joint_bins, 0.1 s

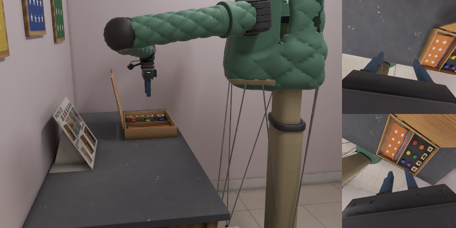R joints 78 71 -79 122 91 -94 -6, 617 -385 431, -9 2 -100, 82 -56 -9, 31. L joints 84 31 -101 125 -103 81 -71, 551 -5 313, 0 -1 -100, 24 -97 1, 79. Torso joints 896. Base. Camera 280 1697 635, 9 -97 -24, -100 -9 -1

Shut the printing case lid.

129 122 129 120 128 126 112 78 128 130 128 131 127 128 128 183 128 128 128 128
